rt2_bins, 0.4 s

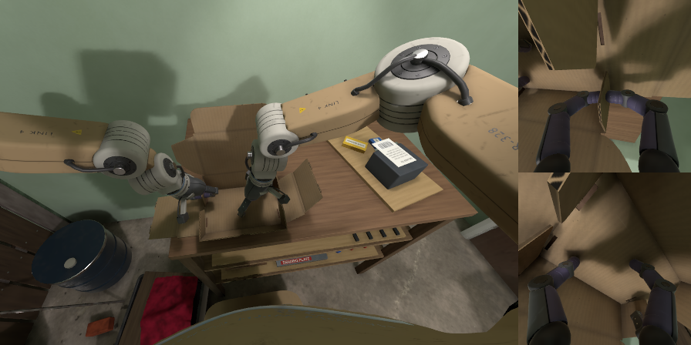R 405 -38 19, 13 14 -98, -70 71 1, 76, tips 0 -46 146, 0 46 146. L 439 103 33, 34 -21 -92, 9 98 -19, 0, tips 0 9 129, 0 -6 130. Base. Head -9 50. Camera 94 -11 541, 63 -9 -77, -15 -99 0

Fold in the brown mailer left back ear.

0 128 128 128 128 128 128 95 128 128 128 128 128 128 130 128 129 128 128 128 255 128 128 128 128 128 128 128 128 128 128 128
